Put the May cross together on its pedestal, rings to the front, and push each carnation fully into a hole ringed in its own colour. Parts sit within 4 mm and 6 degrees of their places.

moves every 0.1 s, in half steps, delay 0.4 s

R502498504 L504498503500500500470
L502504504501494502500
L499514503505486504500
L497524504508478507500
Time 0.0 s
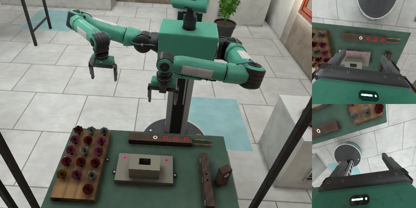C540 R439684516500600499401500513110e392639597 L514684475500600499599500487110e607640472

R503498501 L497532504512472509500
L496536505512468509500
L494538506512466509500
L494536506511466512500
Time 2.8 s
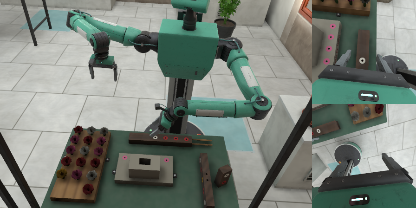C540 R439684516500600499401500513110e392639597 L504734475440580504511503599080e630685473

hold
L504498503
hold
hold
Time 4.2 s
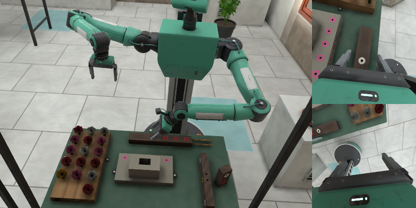C540 R439684516500600499401500513110e392639597 L504739475439579502504501600080e631690475

L503534501
L503520501
hold
hold
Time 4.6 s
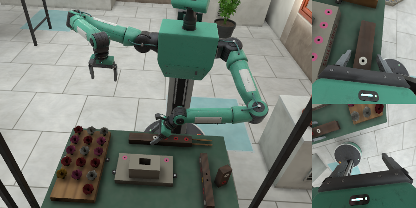C540 R439684516500600499401500513110e392639597 L503749475439579502504501600080e630695476

L501498502498500501460
L501498502498500501460e499494498
L503498501500500500460
L503496501500500500460
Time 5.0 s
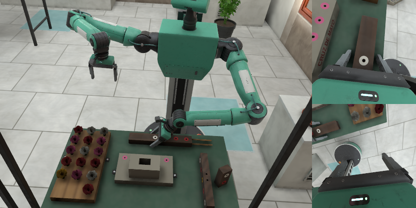C540 R439684516500600499401500513110e392639597 L504753475439579502504501600080e630698477

L503496501500500500490
L501496502500500500490
L501496502500500500490
hold
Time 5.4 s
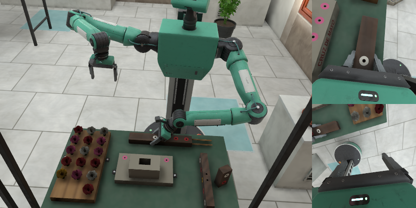C540 R439684516500600499401500513110e392639597 L504753475439579501504501600052e630697477

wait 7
L501470497
L500444491496502497500
L496426477491508491500
L494424460486514487500
L491422446481518483500
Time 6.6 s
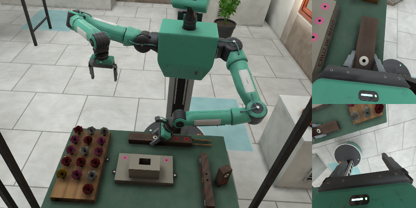C540 R439684516500600499401500513110e392639597 L503753475439579501504501600052e630697477

L490426440478520480500
L490428435478520480500
L489430433478520480500
L488430432477520478500
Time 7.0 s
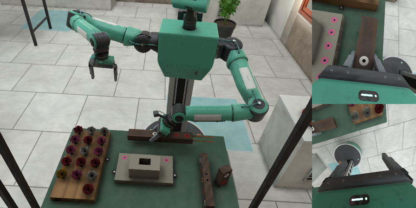C540 R439684516500600499401500513110e392639597 L502740470443582500509506599052e627688473

L488432432474522478500
L490434435475522479500
L492438440475522479500
L494444447477520478500
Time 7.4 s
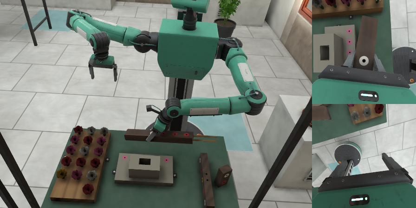C540 R439684516500600499401500513110e392639597 L500725456455589495525518595052e618673470

L494448451476520477500
L496452455475522479500
L498456458475522479500
L500462463475522479500
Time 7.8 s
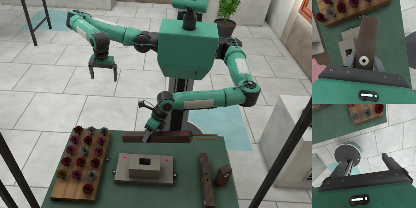C540 R439684516500600499401500513110e392639597 L497712443467593486544528585052e607660469

L499464469475522479500
L499468473475522479500
L501474477477520478500
L503476480477520478500
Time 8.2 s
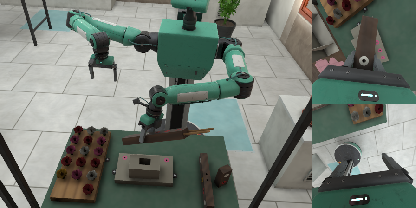C540 R439684516500600499401500513110e392639597 L496703433479594474561533572052e598651471

L503480485475522479500
L503482489475522479500
L505486493475522479500
L506488494477522478500
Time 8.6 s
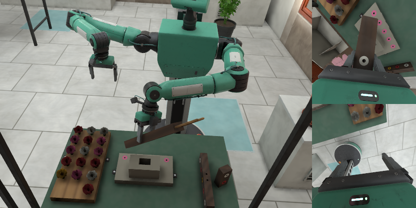C540 R439684516500600499401500513110e392639597 L495697426489592461577533555052e592644473

L505490497477522478500
L506490499477522478500
L506488499475522479500
L504490500478522480500
